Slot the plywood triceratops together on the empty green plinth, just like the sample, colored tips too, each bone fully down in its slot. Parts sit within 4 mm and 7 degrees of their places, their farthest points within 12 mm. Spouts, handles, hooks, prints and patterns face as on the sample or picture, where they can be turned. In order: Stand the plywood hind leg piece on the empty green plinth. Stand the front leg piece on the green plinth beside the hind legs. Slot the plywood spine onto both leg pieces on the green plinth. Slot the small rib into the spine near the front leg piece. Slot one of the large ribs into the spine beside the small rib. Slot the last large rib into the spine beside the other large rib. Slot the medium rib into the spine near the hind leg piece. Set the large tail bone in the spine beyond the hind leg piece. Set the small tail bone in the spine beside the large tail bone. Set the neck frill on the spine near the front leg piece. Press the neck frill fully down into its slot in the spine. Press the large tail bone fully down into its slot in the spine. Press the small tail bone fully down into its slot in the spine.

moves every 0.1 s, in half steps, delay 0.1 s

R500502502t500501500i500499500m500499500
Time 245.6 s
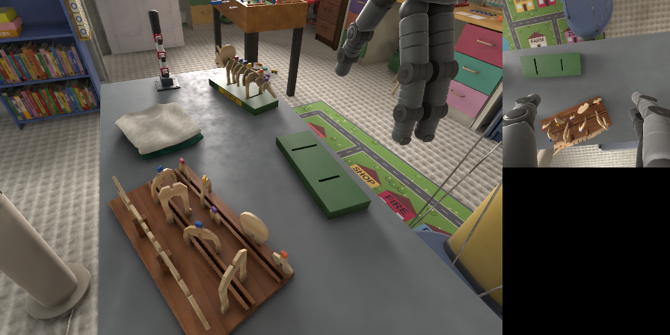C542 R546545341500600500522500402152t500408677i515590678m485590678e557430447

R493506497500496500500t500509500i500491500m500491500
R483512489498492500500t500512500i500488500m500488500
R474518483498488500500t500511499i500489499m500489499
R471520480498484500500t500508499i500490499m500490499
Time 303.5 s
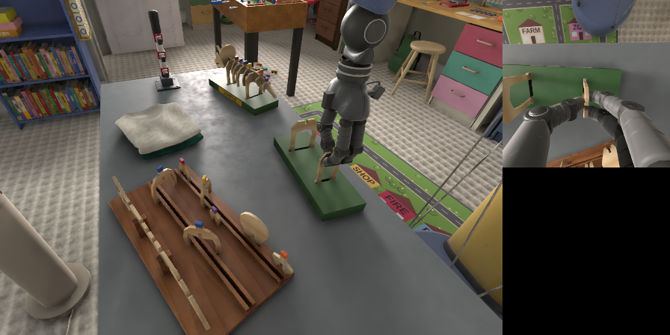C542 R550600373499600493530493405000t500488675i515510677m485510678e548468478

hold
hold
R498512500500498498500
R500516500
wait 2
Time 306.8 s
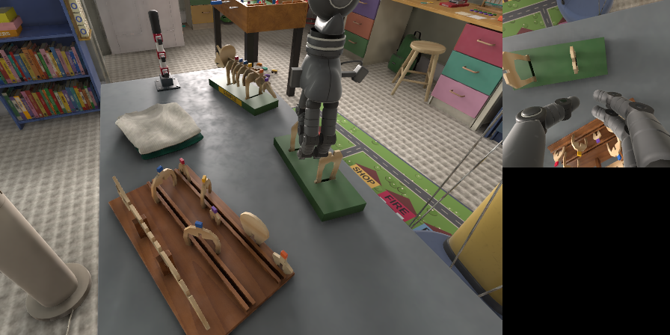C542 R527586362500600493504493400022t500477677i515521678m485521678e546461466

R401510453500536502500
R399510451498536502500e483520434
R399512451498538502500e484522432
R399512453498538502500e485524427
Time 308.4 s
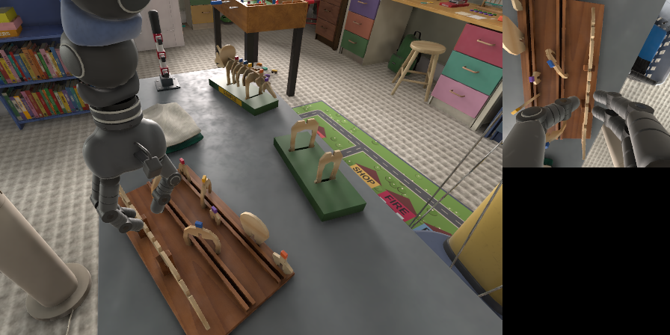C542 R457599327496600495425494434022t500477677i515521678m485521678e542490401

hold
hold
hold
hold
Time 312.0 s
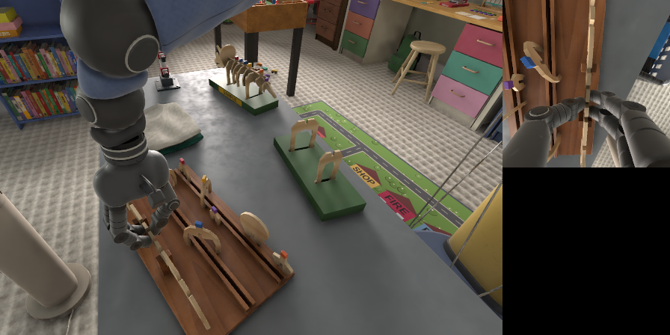C542 R457611327496600495424493435001t500488676i515511678m485512678e542497401

R503452503500498500500t500520490i500483492m500483493
R515422511500490500500
R529410520500476500500e495416550
R544418533500460500500
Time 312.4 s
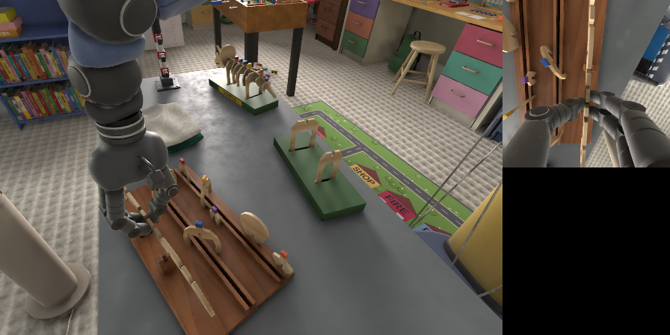C542 R459597329496600495430493429000t500488676i515511677m485511678e541485408

R560440540500448498500
R568464546500442498500
R568476546500440498500
R568484546500440498500
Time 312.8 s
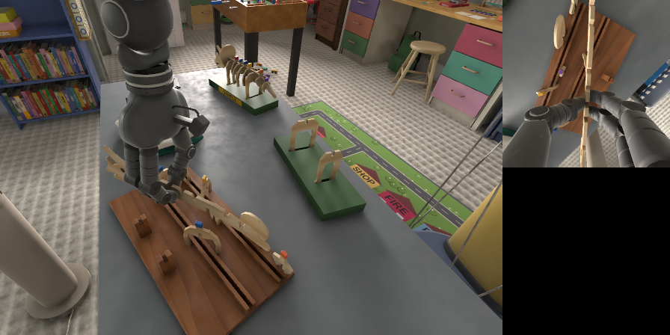C542 R472587337497600493462493408000t500488676i515511677m485511678e540472426

R568488546502440498500e508450564
R568492546502440498500e511452557
R568492544500440498500e513454555
R568496548500440498500
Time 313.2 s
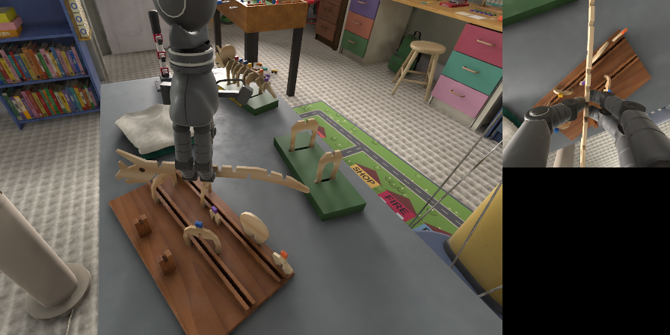C542 R486585347500600493504493400000t500488676i515511677m485511678e542462440

R568492546500440498500
R568494546502440498500
R568494544502440498500
R568494544500440498500e519458539
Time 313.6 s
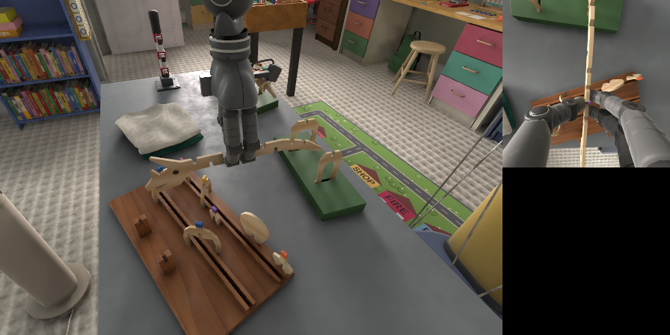C542 R500583356503600494546494411000t500488676i515511677m485511678e546455450

R566494546500440498500
R565492543500442498500e514478544
R568494544502442498500e510496551
R568496544502440498500
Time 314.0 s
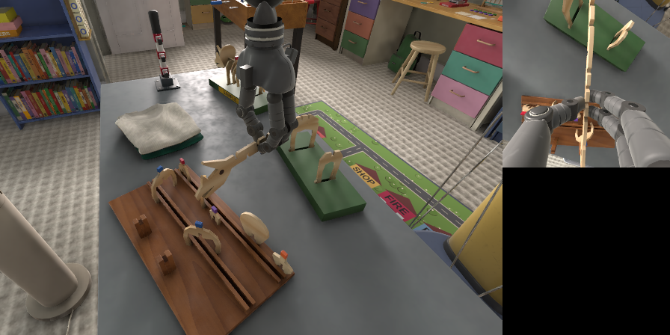C542 R514582365505600496578493438000t500488676i515511677m485511678e549450460

R566496544500440498500
R565496543500442498500
R565498543502442498500e511500547
R567502542502442500500e509504541
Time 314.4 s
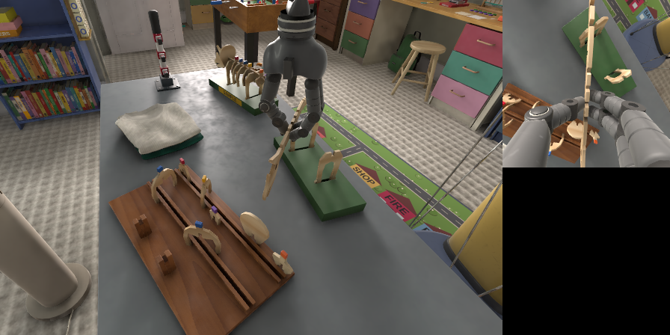C542 R527581374507600499597493477000t500488676i515511677m485511678e552447469

R565508543502442498500
R558508536500450498500
R548512532500458498500
R544520529502462500500
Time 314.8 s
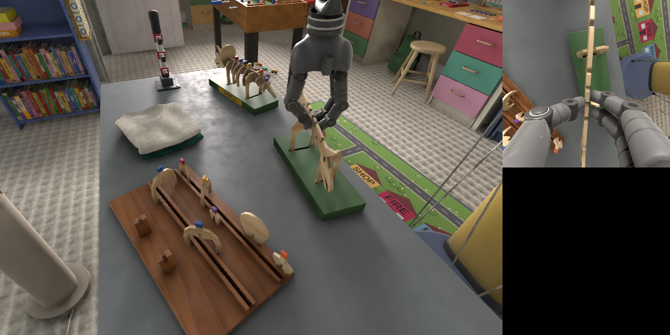C542 R539582382507600501599493513000t500488676i515511677m485511678e554446476

R539530526502466500500e497518515
R529540518500476498500e488546521
R515544511500486498500e486546511
R505532505e490526500
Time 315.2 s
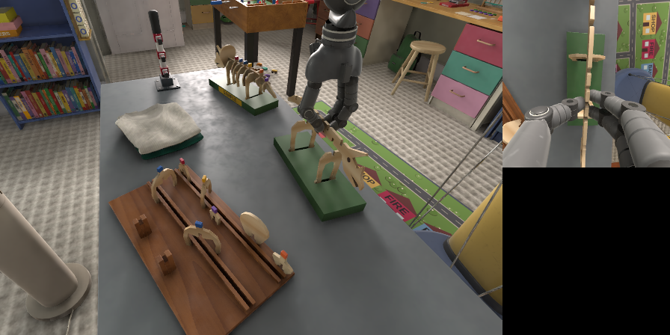C542 R545589386507600503595492532000t500488676i515511677m485511678e553453479

hold
hold
hold
hold
hold
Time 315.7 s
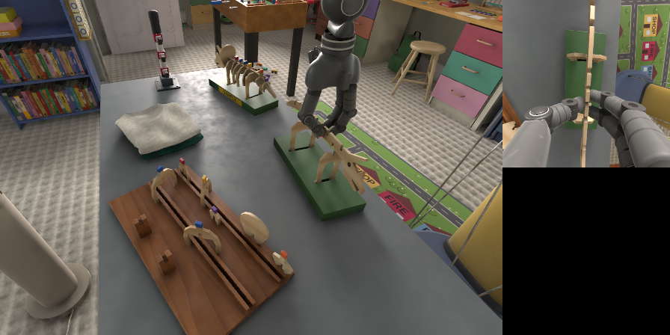C542 R546591386507600503594492532000t500488676i515511677m485511678e552454479

hold
hold
hold
R500502498
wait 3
R500504500502500502500
R502504498505500503500
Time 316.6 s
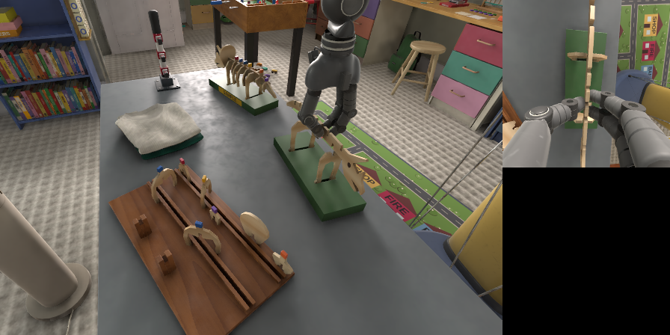C542 R545591386507600504594492532000t500488676i515511677m485511678e552454478

R501504496507500503500
R501502496506500501500
R501504496506500501500
R501504496507500503500t500521489m500484493
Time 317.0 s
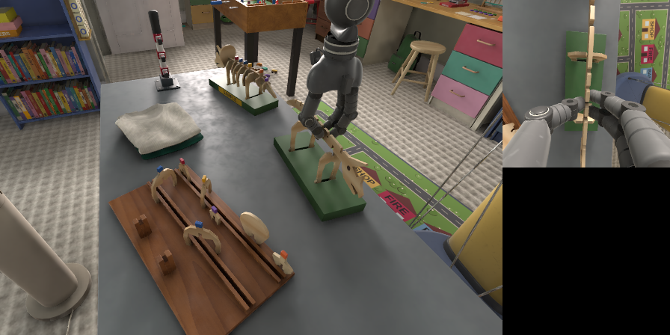C542 R546591385506600508595492532000t500488676i515511677m485511678e551453473

R500508498
R500512500
R500516502
R500516500
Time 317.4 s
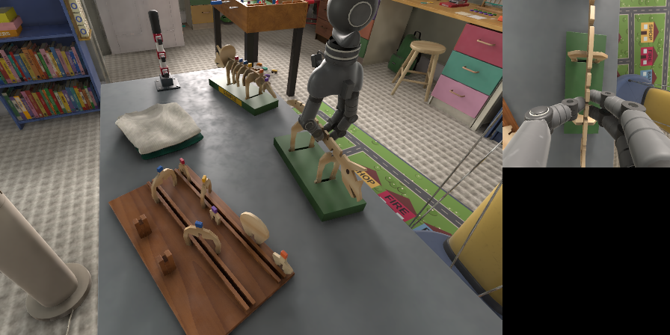C542 R546593384505599510595492531000t500489676i515511677m485511678e550453470

R500514500
R500512502
R501514504
R499514504502502500500
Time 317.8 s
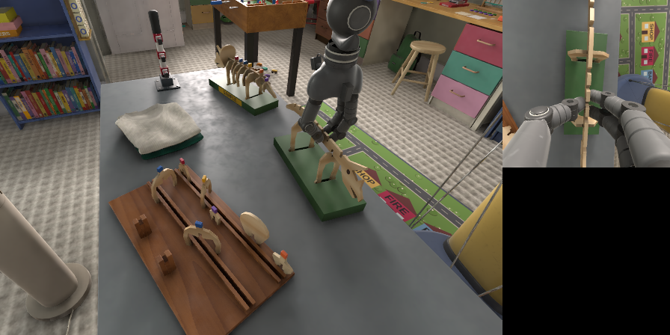C542 R546594384505599510595493532000t500489675i515511677m485511678e549454470

R499514504
hold
hold
hold
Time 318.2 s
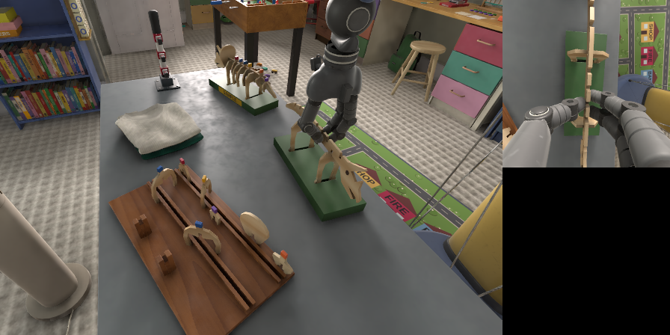C542 R546594385505599510595492531000t500489675i515511677m485511678e549454470

hold
R500508502
R500504502
R500500502
R500498502
R500498502
hold
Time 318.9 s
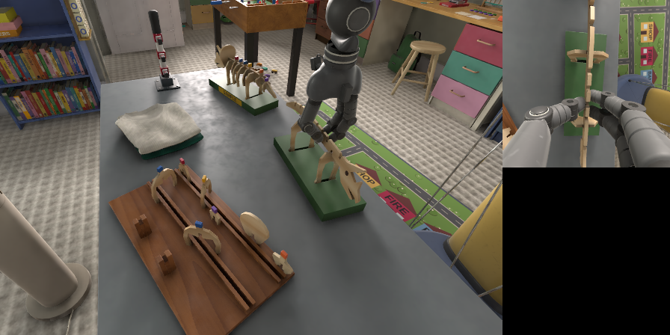C542 R546594385505599511595492531000t500489675i515511677m485511678e549454470

hold
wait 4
R500500502500500498500
hold
R498502502500500498500
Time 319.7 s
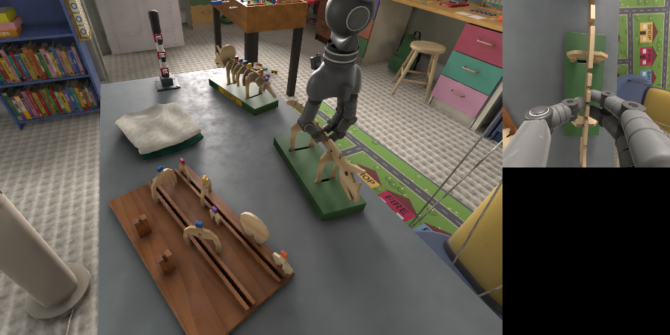C542 R546594385506599511595491531000t500489675i515511677m485511678e549454470

R498502502500500498500
R500502502499500496500
R500502500501500496500
hold
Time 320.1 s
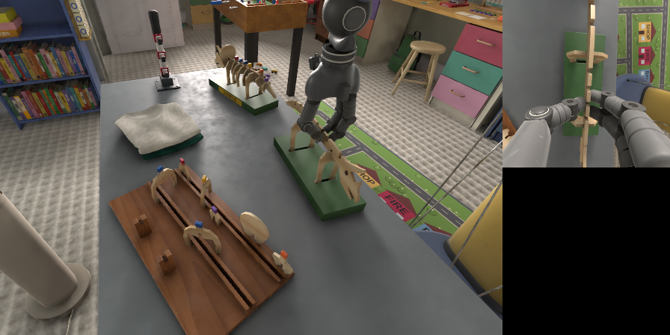C542 R545594385508599511595489530000t500489675i515511677m485511678e549455470

R500502500500500498500
R500502502499500496500
hold
hold
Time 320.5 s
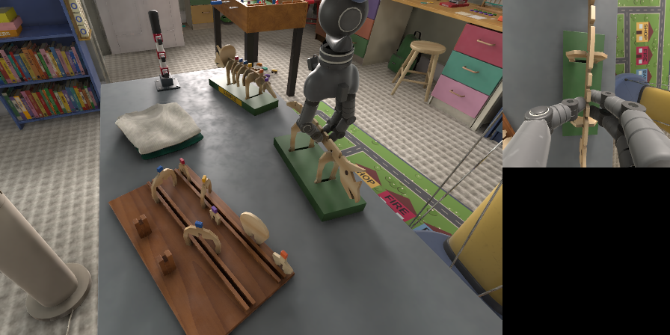C542 R545594385510599511594487530000t500489675i515511678m485511678e549455470

Rt500519490i500482492
R500502502500500498500
R498502502498500498500
R498504502496500499500
R501504504496500499500
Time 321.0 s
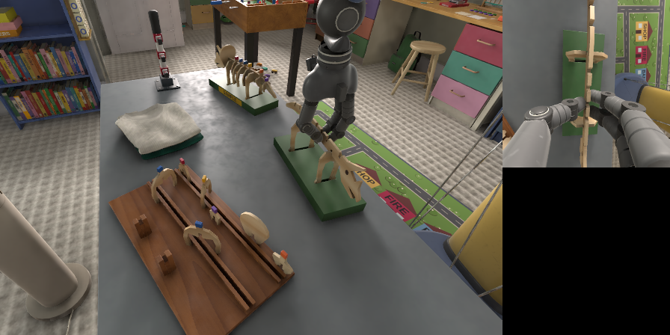C542 R545594385510599510594487531000t500489675i515511678m485511678e549456471

R501504504496500499500
R500504502496500499500
R500504502496500499500
R500504502496500499500
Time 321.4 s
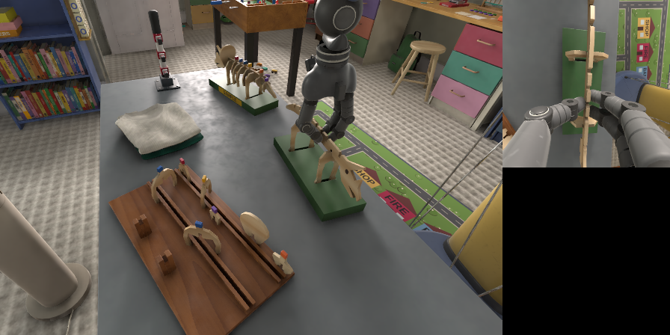C542 R545595385511599507594487531000t500489675i515511678m485511678e550457475

hold
R498506502497500497500
R498506502495500497500
R499506504
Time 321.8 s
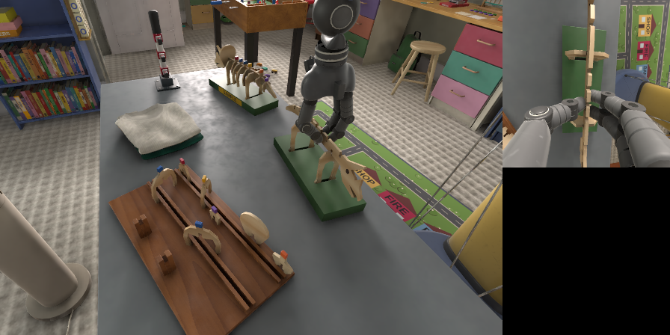C542 R545595385513599504594487531000t500489675i515511677m485511678e550458477

R499508504496500499500
R501508504496500499500
R501508504496500499500e505500511
R501508504496500499500
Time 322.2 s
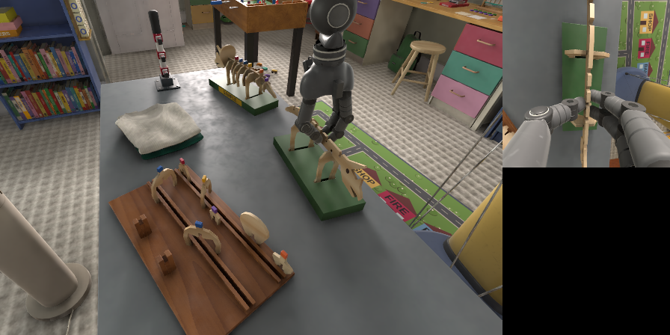C542 R545595385513599502594487532000t500489675i515511677m485511678e551458479

hold
hold
hold
hold
hold
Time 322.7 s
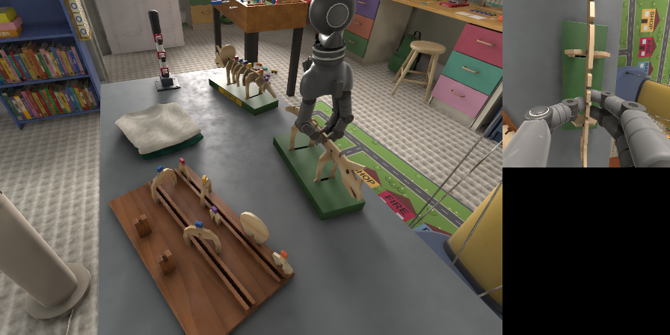C542 R545595386513599501594487532000t500489675i515511677m485512678e551458480

R500508502500500498500
R500508502499500496500
R500508502499502496500
R498508502499502496500
R500510502
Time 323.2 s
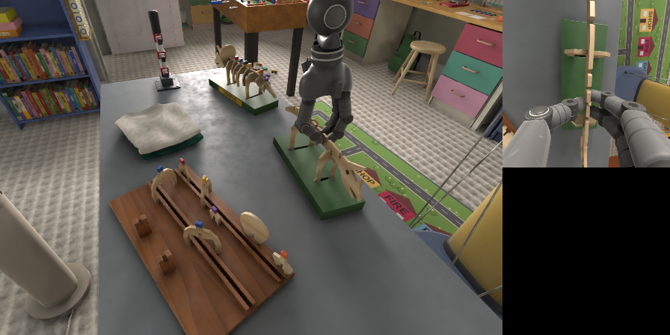C542 R545596386515599501594486531000t500489675i515511677m485512678e551459480

R500512502
R500514502
R500516502
R500518502
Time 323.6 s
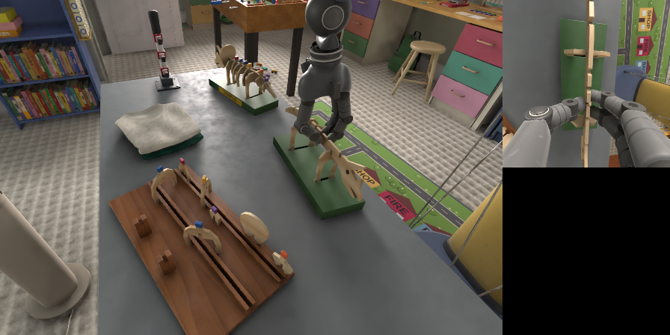C542 R545596386515599501594485531000t500489675i515511677m485512678e550459480

R500520502t500518491m500482492
hold
hold
hold
hold
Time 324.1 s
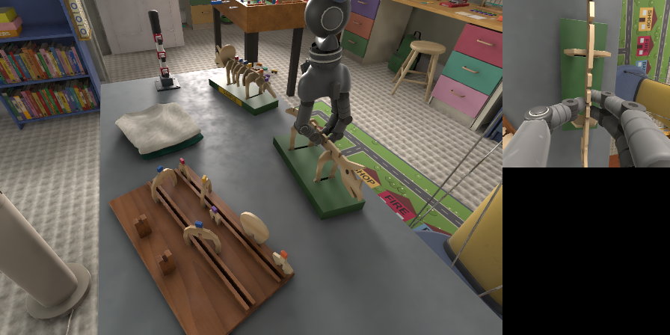C542 R545596386516599501594485531000t500489675i515511677m485512678e550460480

hold
R500514502498500498500
R501510504497502497500
R501506504495502497500
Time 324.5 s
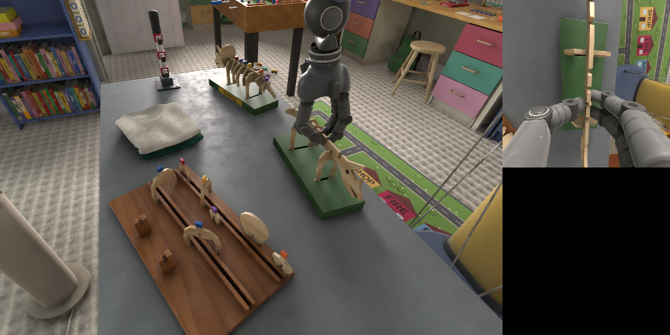C542 R545596386516599500594485531000t500489675i515511677m485512678e551460481

R500502502
R500502502
R500502502498500498500t500520490i500484493
R501502504
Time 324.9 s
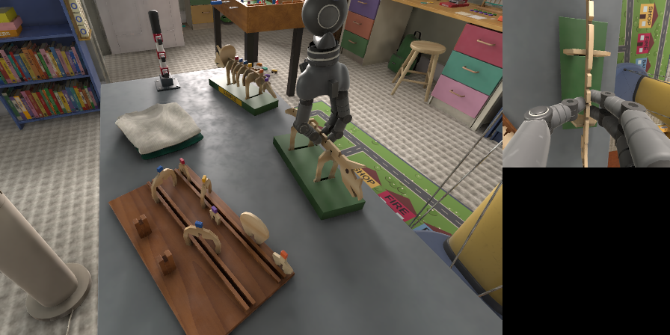C542 R545596386517598498594484531000t500489675i515511677m485512678e551461483

R501502506
hold
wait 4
R500504502500502500500
hold
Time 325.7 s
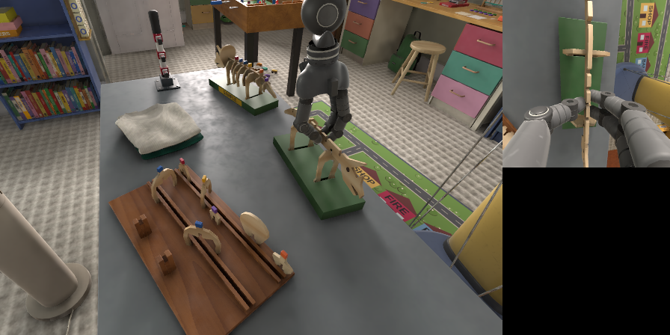C542 R545596387517598497594484531000t500489675i515511677m485512678e552461484

R500506500500502500500
R500506500502502500500
R500506500502504500500
hold
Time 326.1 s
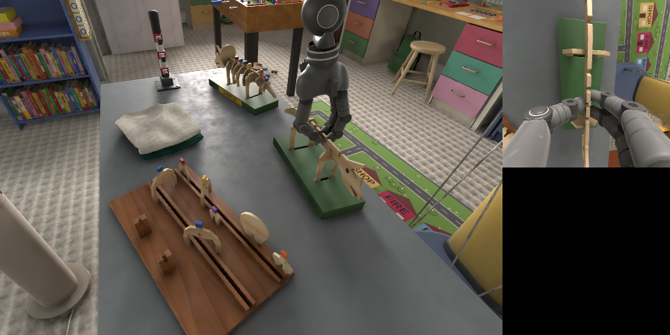C542 R545596386517599498594484530000t500489675i515511677m485512678e551461483

R500506502500502500500
R500506502502502500500
R500508500
R500508500502502500500
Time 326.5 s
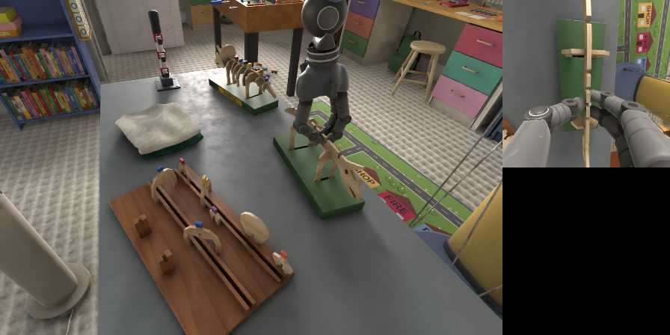C542 R545597387517599499595484528000t500489675i515510677m485512678e551461482

R500510500
R500512502502500502500
R500512502
hold
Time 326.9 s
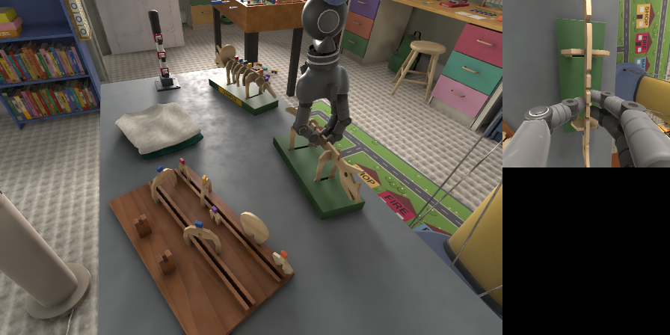C542 R545598386516599501595484528000t500489675i515510677m485512679e550461480

hold
hold
hold
R501506504498502498500
R501508504496502499500
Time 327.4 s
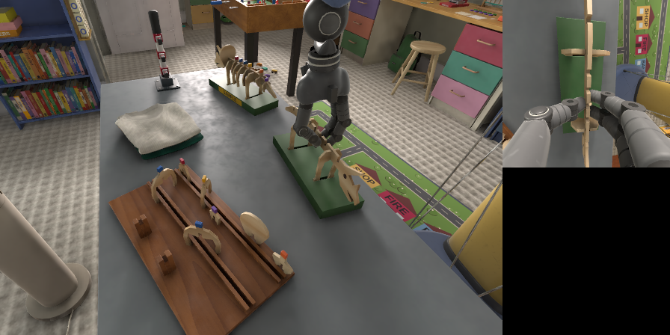C542 R545598386517599501595484527000t500489675i515510677m485512679e550461480

R499510504496500499500
R499510504496500499500i500485494m500481491
R499512504495500497500
R501512504493500497500
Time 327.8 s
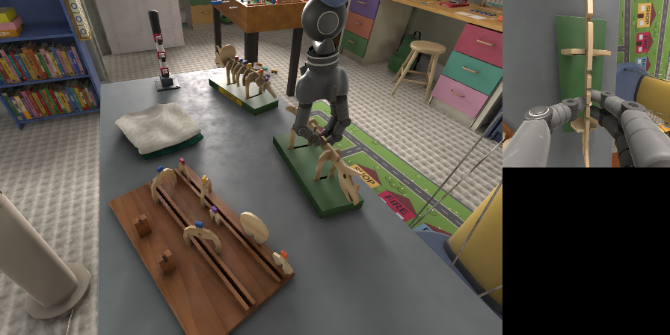C542 R545598386517598499595484528000t500489675i515511677m485512679e550462482

R501514504
R500512502496502499500
R500514502496502499500
R500514502496500499500
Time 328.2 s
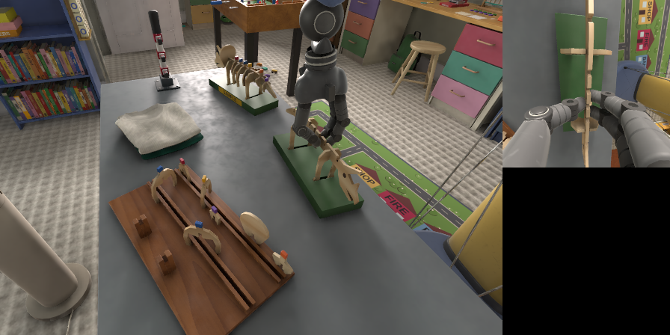C542 R545599387518598496595484527000t500489675i515511677m485512678e551464485

hold
R500514502498500498500
hold
hold
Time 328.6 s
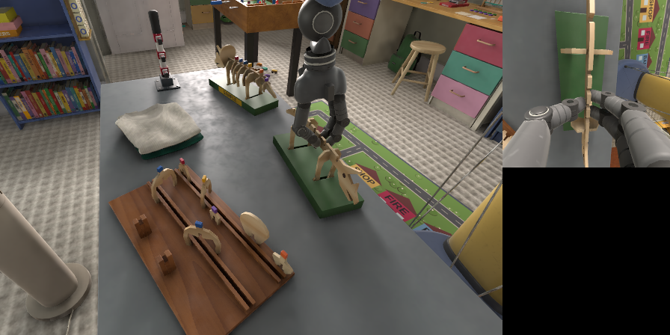C542 R545599387518598495595484528000t500490674i515511677m485512678e551464486

hold
R501514504
R501516504496500499500e503506512
R501518504494500499500e504510516
R501520504494500499500i500483493m500482491e504512516
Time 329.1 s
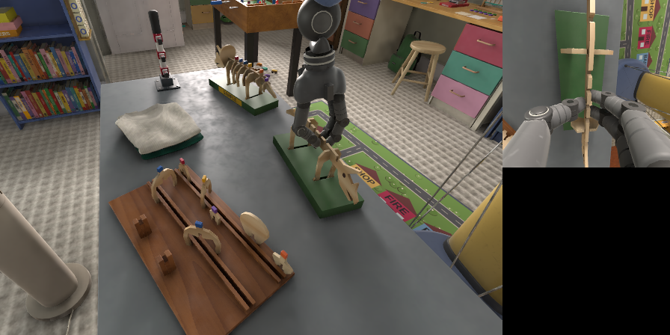C542 R545599387519598493595484528000t500490674i515511677m485512678e552464487

hold
R500520502496500499500
R500520502
hold
